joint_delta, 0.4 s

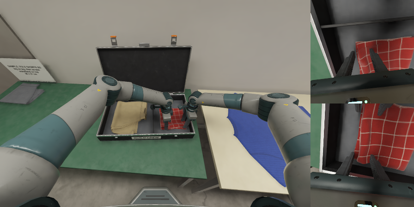R joints 69 35 -103 82 -98 60 -45, 606 -216 40, -6 11 -99, 100 9 -5, 52. L joints 77 -2 -120 67 92 -56 -15, 593 -77 44, -4 -5 -100, 100 8 -5, 49. Torso joints 885. Base. Head 0 49. Camera 136 -2 807, 66 0 -75, 0 -100 0

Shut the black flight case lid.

R498519491552472499542501 L505509493553476512550501 B500500500
